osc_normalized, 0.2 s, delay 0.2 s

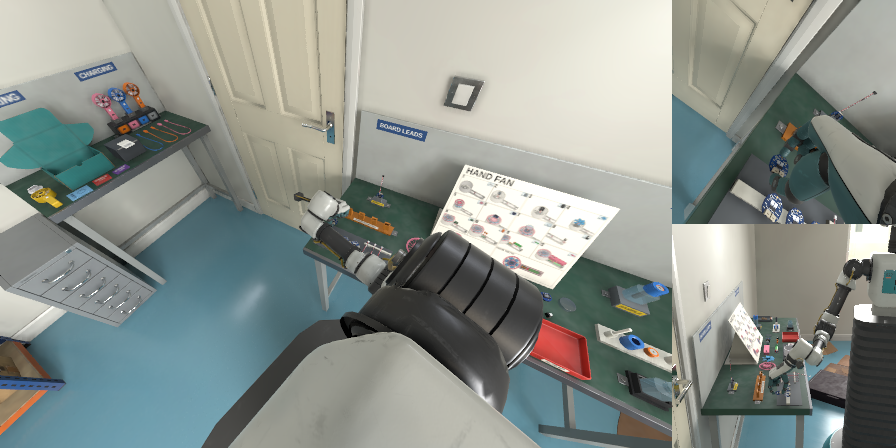R 420 -467 850, -1 1 -100, 29 -96 -1, 14, tips 15 26 124, 15 67 125, 6 43 70, -10 40 62, -21 40 56. Base. Head -48 52. Camera 42 -60 1540, 41 -46 -79, -74 -67 0

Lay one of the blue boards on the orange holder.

[0.001, -0.207, 0.015, -0.006, 0.000, -0.017, 0.78, 0.000, 0.000, 0.000, 0.000, 0.000, 0.000, 0.000, 0.000, 0.000, 0.000, 0.000, 0.000, 0.000, 0.000, 0.000, 0.000, 0.000, 0.000, 0.000, 0.000]
